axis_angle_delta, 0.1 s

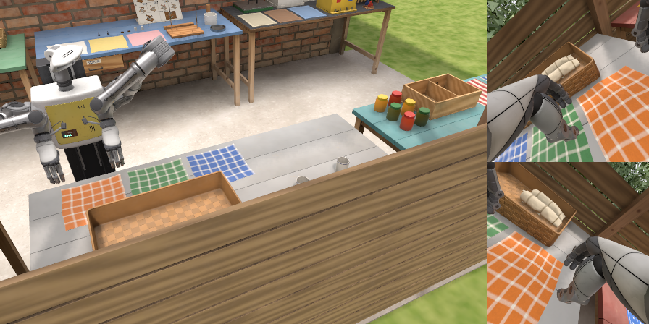R 441 -112 173, 0 0 -100, 100 1 0, 50, tips 13 17 134, 25 84 136, 6 84 135, -11 84 132. L 439 108 174, 0 0 -100, -100 -1 0, 49, tips 13 -18 134, 25 -83 135, 7 -84 135, -11 -85 132. Base. Camera 1835 78 1188, -71 33 -62, 42 91 0

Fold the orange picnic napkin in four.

right position: 0.0 0.1 0.0; rotation: -1.00 0.02 -0.10 0.2; gripper: 5.0; thumb: 0.0 -0.1 -0.1; ring: 0.0 0.0 0.0
left position: 0.0 0.0 -0.1; gripper: 4.9; thumb: 0.0 0.0 0.0; index: 0.0 0.0 0.0; middle: 0.0 0.0 0.0; ring: 0.0 0.0 0.0
base: -0.8 -1.7 -0.1
